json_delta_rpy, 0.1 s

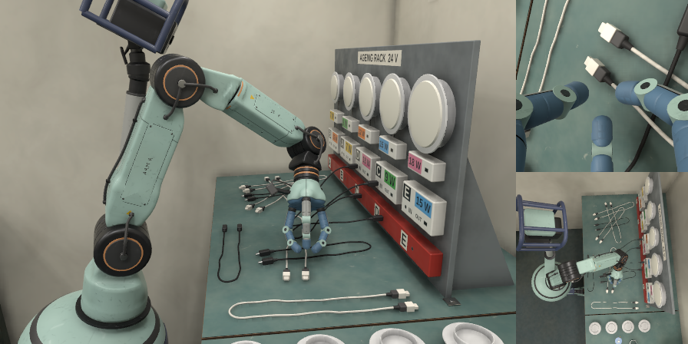R 392 -49 848, -13 -66 -74, 14 73 -67, 26, tips 0 -21 146, 18 11 147, -18 11 146. Base. Camera 248 -820 1252, 6 96 -29, 100 -7 -4

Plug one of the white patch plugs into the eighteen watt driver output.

{"arm": {"position": {"x": -0.7, "y": -3.0, "z": -1.6}, "grip": 0.19}}
